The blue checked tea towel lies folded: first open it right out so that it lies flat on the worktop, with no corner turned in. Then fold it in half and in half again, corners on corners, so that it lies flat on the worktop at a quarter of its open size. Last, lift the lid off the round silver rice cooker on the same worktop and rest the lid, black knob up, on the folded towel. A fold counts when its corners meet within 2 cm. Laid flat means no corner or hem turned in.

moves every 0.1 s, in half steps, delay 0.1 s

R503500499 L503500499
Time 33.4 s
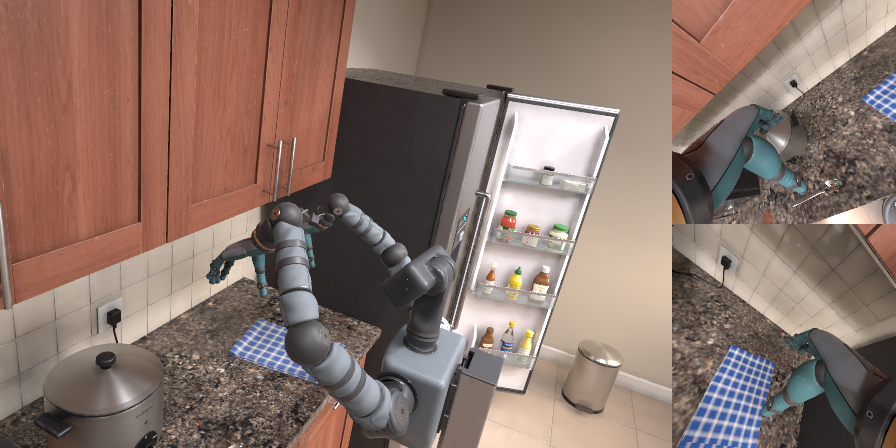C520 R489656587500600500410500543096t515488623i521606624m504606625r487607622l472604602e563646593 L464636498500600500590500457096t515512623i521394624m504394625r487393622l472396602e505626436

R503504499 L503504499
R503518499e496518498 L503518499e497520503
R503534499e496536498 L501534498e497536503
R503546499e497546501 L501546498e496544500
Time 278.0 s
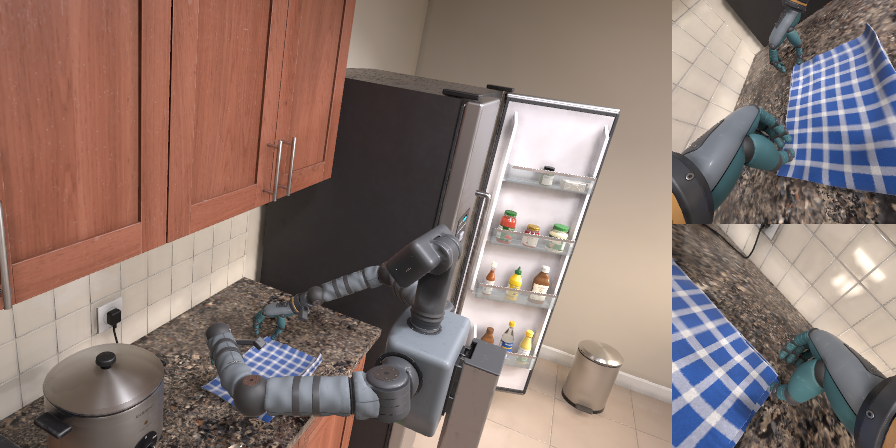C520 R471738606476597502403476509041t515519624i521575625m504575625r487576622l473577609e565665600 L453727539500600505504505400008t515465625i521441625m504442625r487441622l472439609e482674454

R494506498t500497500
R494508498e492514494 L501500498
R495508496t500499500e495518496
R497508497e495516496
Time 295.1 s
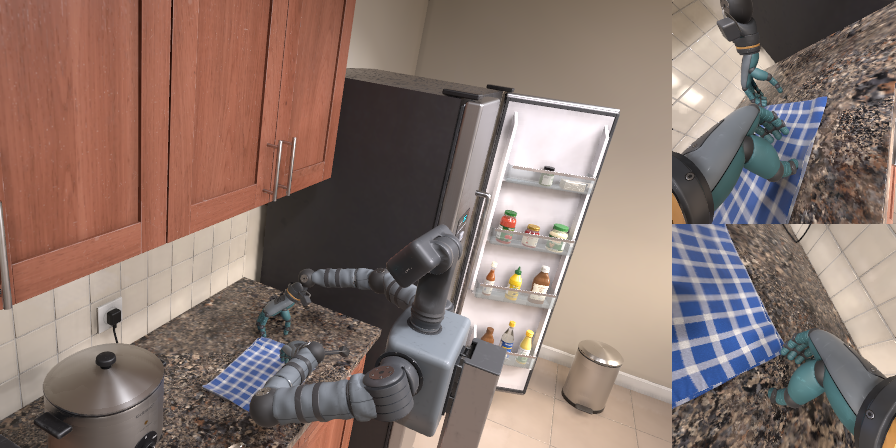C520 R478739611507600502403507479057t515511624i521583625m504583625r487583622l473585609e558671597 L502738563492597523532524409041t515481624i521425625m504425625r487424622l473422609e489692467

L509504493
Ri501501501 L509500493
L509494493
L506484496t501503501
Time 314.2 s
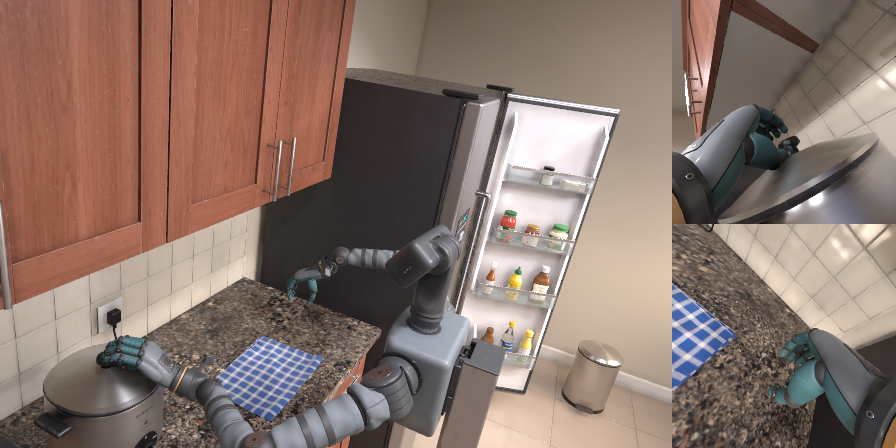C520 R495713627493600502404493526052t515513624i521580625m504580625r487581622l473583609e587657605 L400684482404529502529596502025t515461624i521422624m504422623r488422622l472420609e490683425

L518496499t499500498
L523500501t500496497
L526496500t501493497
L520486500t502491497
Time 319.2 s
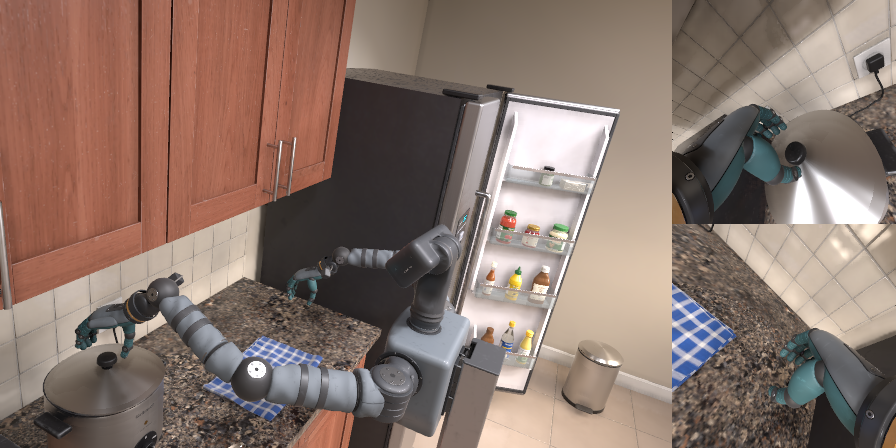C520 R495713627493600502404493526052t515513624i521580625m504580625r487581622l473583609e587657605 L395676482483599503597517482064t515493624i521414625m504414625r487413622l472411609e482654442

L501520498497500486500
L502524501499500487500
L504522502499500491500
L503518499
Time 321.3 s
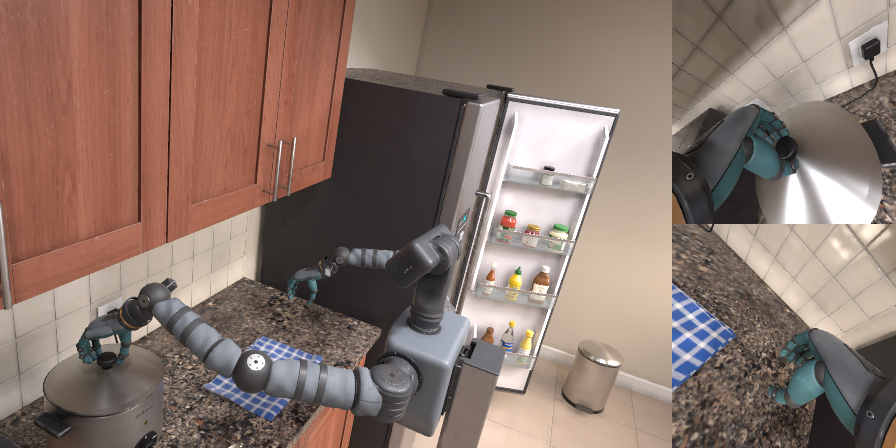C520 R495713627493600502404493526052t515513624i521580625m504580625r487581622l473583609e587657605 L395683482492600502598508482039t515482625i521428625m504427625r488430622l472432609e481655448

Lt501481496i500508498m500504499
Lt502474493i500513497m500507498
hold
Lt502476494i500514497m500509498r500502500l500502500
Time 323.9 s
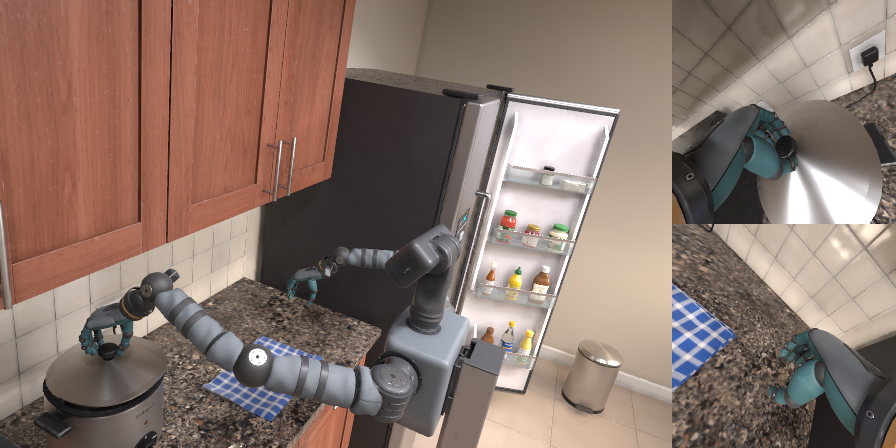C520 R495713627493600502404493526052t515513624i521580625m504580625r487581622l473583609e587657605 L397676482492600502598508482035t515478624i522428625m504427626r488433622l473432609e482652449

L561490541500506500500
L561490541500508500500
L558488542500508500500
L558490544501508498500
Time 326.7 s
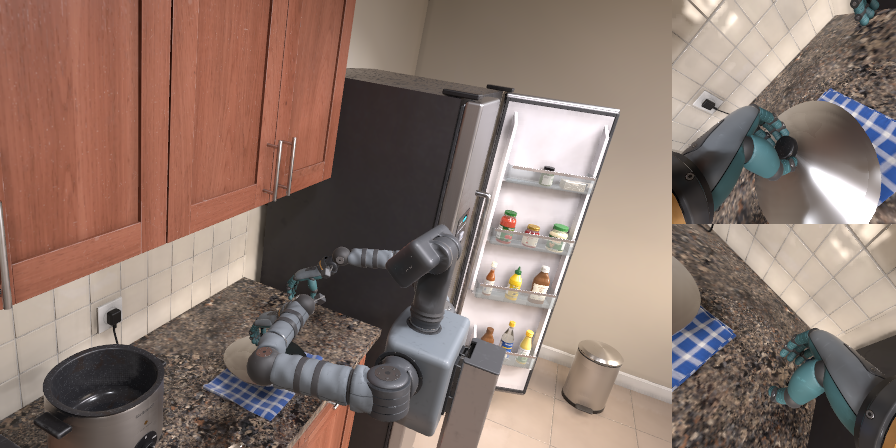C520 R496713627493600502404493526052t515513624i521580625m504580625r487581622l473583609e587657604 L479717559494600505579508439035t515478624i520429625m504427625r488433622l473432609e485673475

L507536503
L506530502e506508511
L504522500e505506509
L503516499
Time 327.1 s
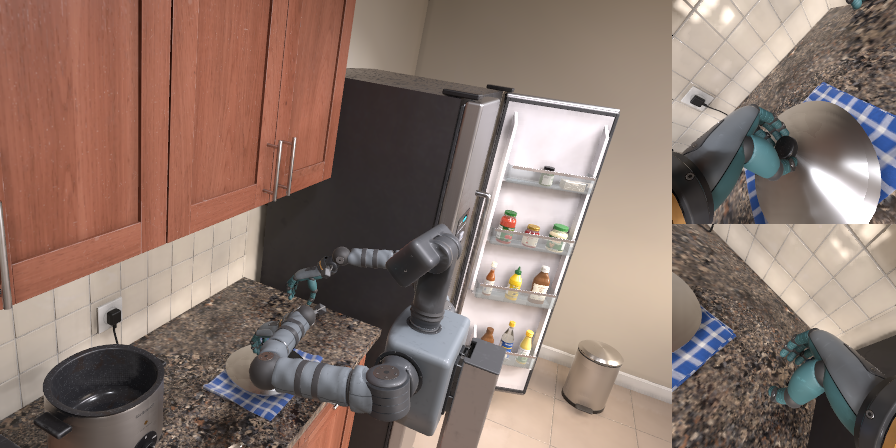C520 R495713627493600502404493526052t515513624i521580625m504580625r487581622l473583609e587657605 L480724561494600505579508439035t515478624i520429625m504427625r488433622l473432609e486676476

L503514497
L502510496
L502504496499500502500
hold
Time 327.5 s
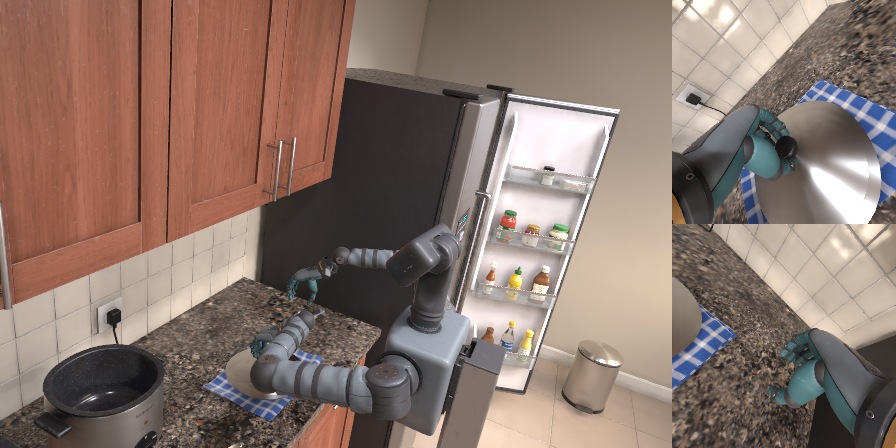C520 R496713627493600502404493526052t515513624i521580625m504580625r487581622l473583609e587656605 L480727561494600505579508439035t515478624i520429625m504427625r488433622l473432609e486678476

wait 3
L502498496
L502500496
hold
L502500496
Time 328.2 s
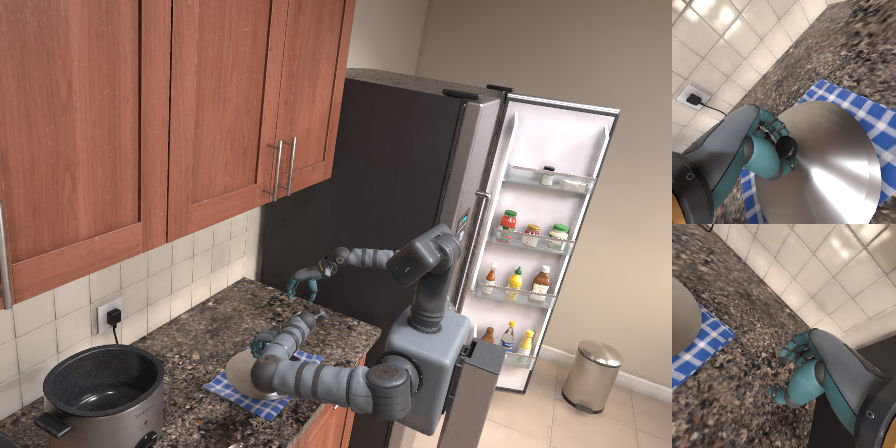C520 R496713627493600502404493526052t515513624i521580625m504580625r487581622l473583609e587656605 L480727561493600505579508439035t515478624i520429625m504427625r488433622l473432609e487678477

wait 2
L502502496t501488498i500507499m500505499
Lt500501500i500501500m500501500
Li500499500m500499500r500499500l500499500
Lt500501500i500498500m500498500r500498500l500498500
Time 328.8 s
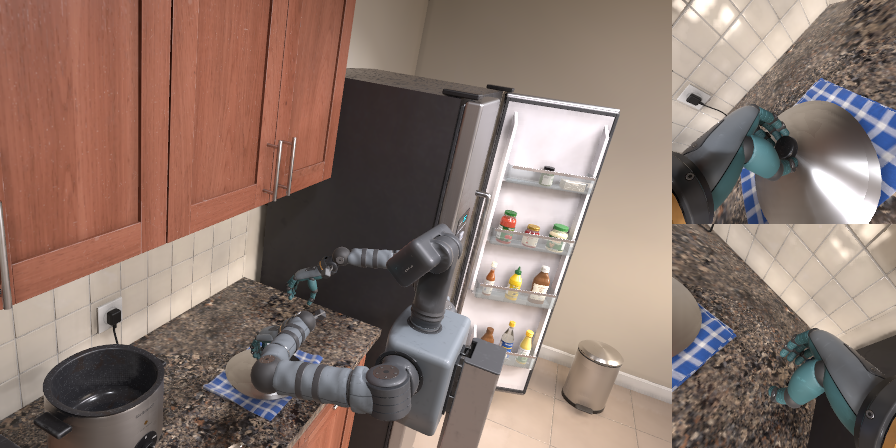C520 R496713627493600502404493526052t515513624i521580625m504580625r487581622l473583609e587656605 L480727561493600505579508439038t515480624i520428626m504426625r488433622l473432609e487678477

Lt500501500i500498500m500498500r500497500l500497500
Lt500503500i500498500m500497500r500496500l500496500
Lt500508500i500492500m500492500r500488500l500487500
Lt500509500i500492500m500492500r500487500l500486500
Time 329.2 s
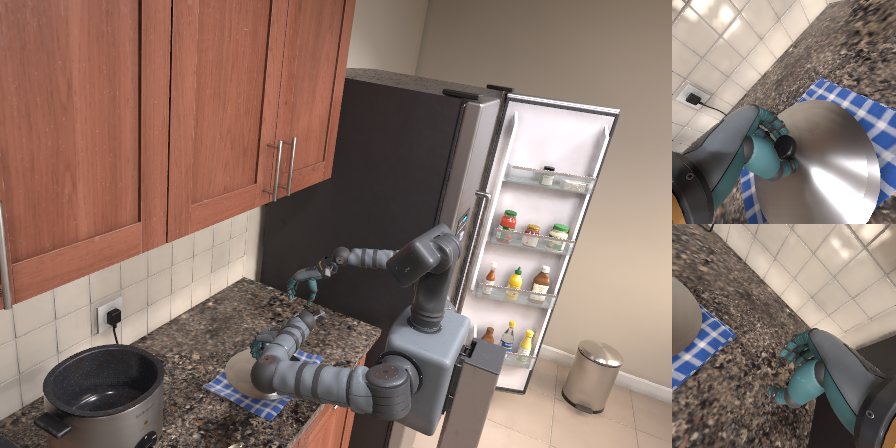C520 R496713627493600502404493526052t515513624i521580625m504580625r487581622l473583609e587656605 L480728561494600505579508439046t515483624i520423626m504422625r488427622l473425609e487678477

Lt500506500m500495500r500489500
Lm500499500r500495500
hold
hold
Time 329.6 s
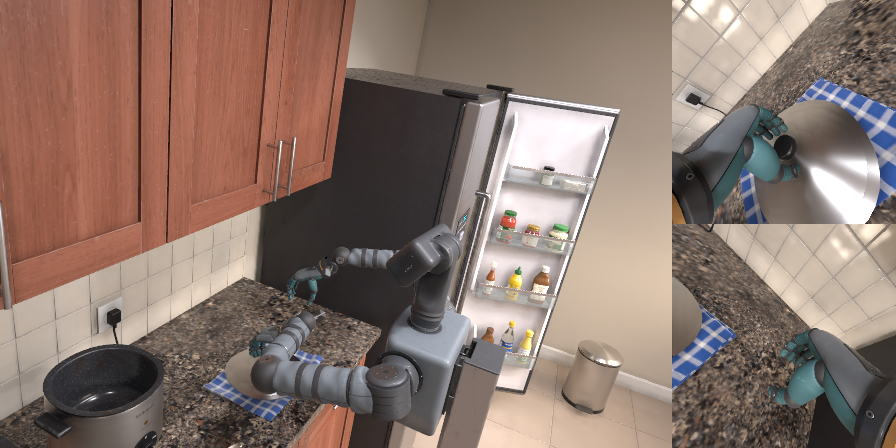C520 R496713627493600502404493526052t515513624i521580625m504580625r487581622l473583609e587656605 L480728561494600505579508439057t515490624i521418626m504417625r488417622l473415609e487678477

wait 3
L502496496
L502492496
L502484496
L502474496
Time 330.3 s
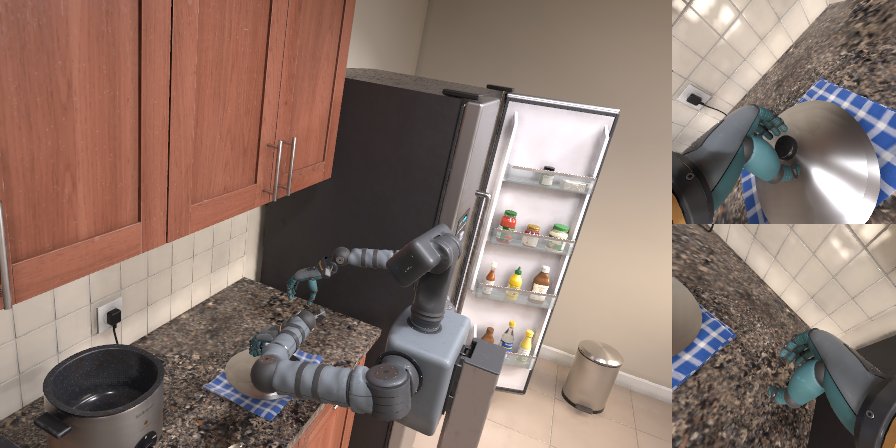C520 R496713627493600502404493526052t515513624i521580625m504580625r487581622l473583609e587656605 L480726561493600505579508439057t515490624i521418626m504417625r488417622l473415609e486677477

L501460498
L499452491
L498452478
L494454456500498500500e485472468
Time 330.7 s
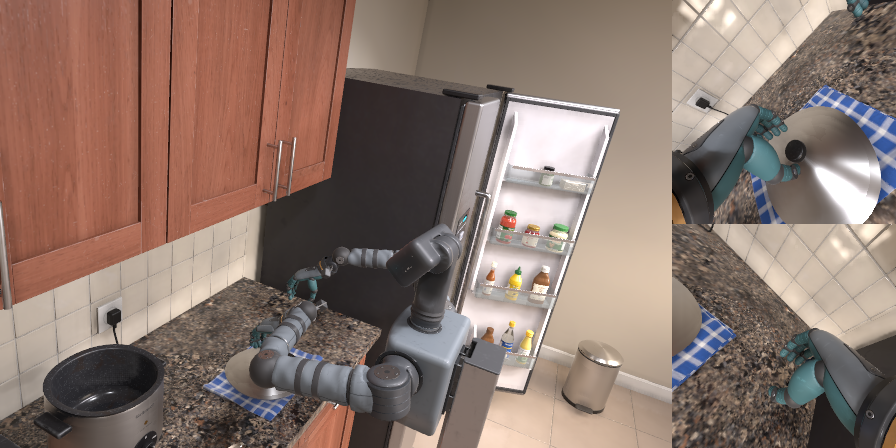C520 R496713627493600502404493526052t515513624i521580625m504580625r487581622l473583609e587656605 L480718560493600505579508439057t515490624i521418626m504417625r488417622l473415609e486674476

L489456433502496501500
L485458416501494503500
L485460407501494503500
L485460405501494503500
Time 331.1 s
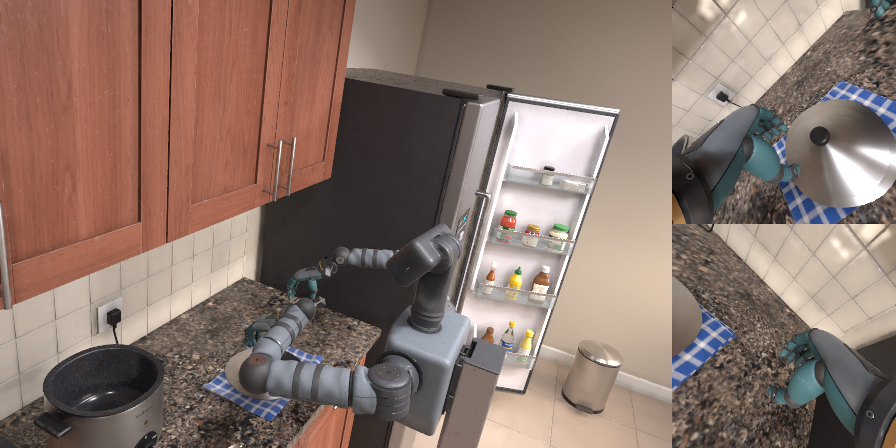C520 R495713627493600502404493526052t515513624i521580625m504580625r487581622l473583609e587656605 L477709545492599506581510442057t515490624i521418626m504417625r488417622l473415609e482669465

L486460403501494503500e498480412
L486460403502494501500e506478414
L484460402502494501500e514482410
L484462404501494503500e521480409
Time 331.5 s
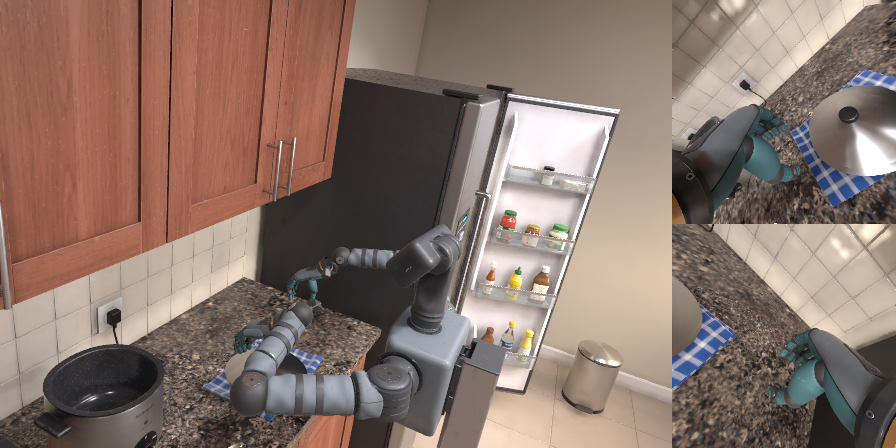C520 R496713627493600502404493526052t515513624i521580625m504580625r487581622l473583609e587657605 L473700524490599507583512446057t515490624i521418626m504417625r488417622l473415609e481665445

L484462404501494503500
L488470426499494502500
L496486464
hold
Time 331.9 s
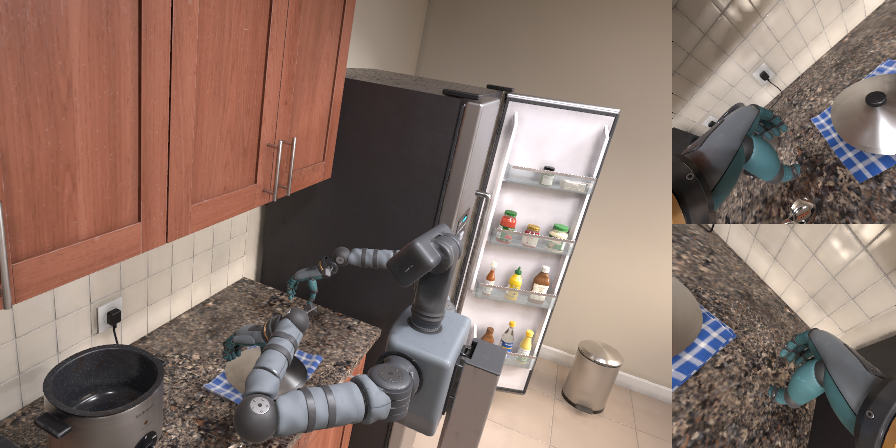C520 R496713627493600502404493526052t515513624i521580625m504580625r487581622l473583609e587656605 L470693507488599507585514450057t515490624i520418626m504417625r488417622l473415609e487662425

hold
hold
hold
hold
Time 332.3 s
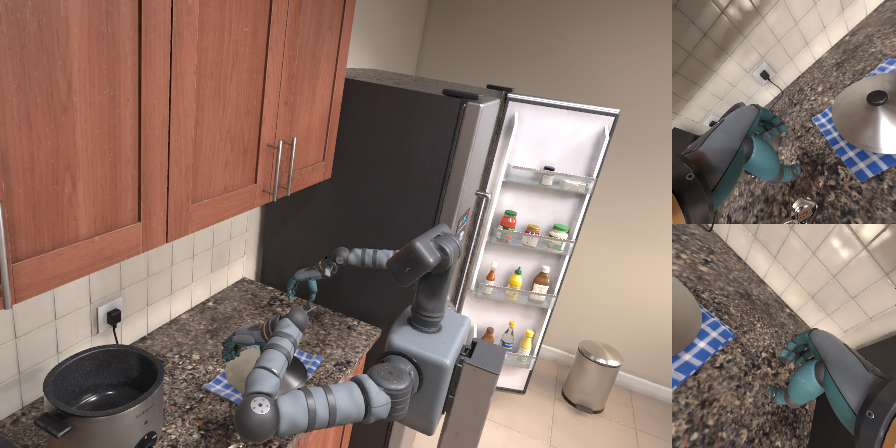C520 R496713627493600502404493526052t515513624i521580625m504580625r487581622l473583609e587656605 L470693507488599507585514450057t515490624i521418626m504417625r488417622l473415609e487661425

L498500495
hold
hold
hold
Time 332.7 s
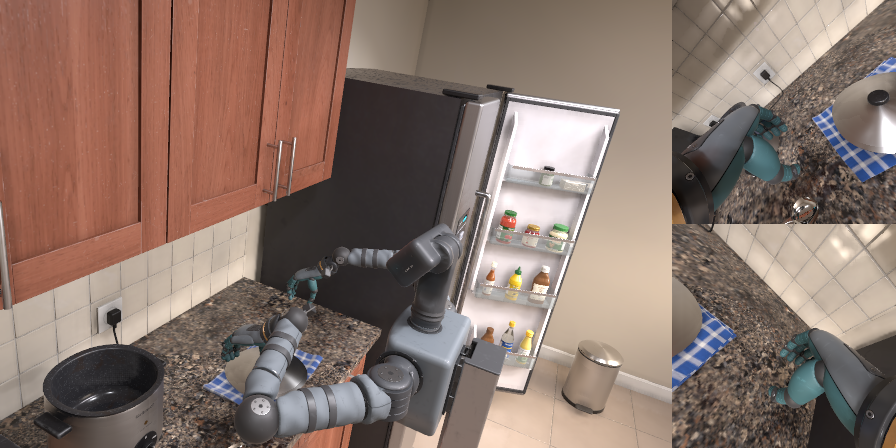C520 R496713627493600502404493526052t515513624i521580625m504580625r487581622l473583609e587656605 L469693507488599507585514450057t515490624i521418626m504417625r488417622l473415609e487661425

hold
hold
hold
hold
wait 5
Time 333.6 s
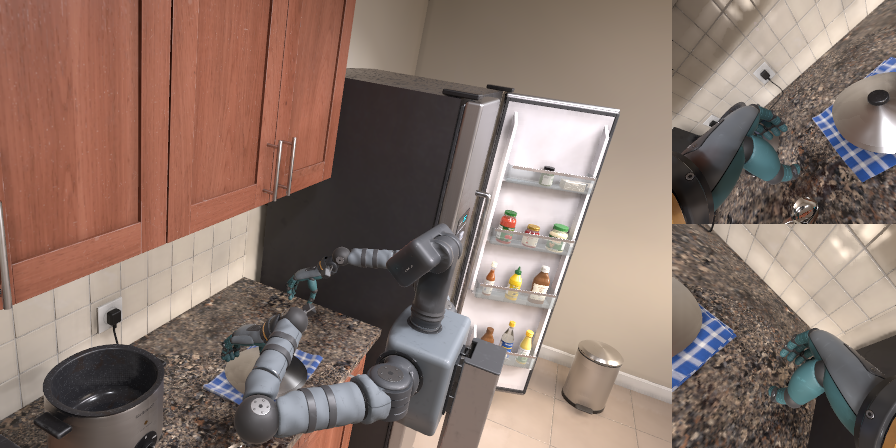C520 R496713627493600502404493526052t515513624i521580625m504580625r487581622l473583609e587656605 L469693507488599507585514450057t515490624i521418626m504417625r488417622l473415609e487661425

hold
hold
hold
hold
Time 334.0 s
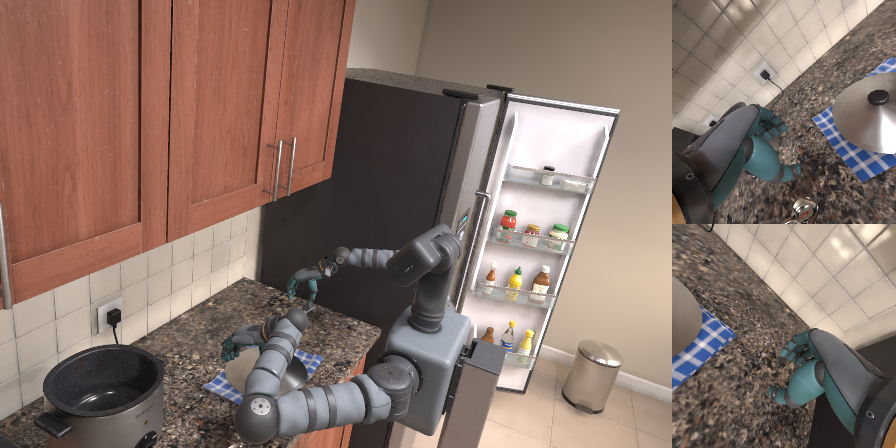C520 R496713627493600502404493526052t515513624i521580625m504580625r487581622l473583609e587656605 L469693507488599507585514450057t515490624i521418626m504417625r488417622l473415609e487661425

done
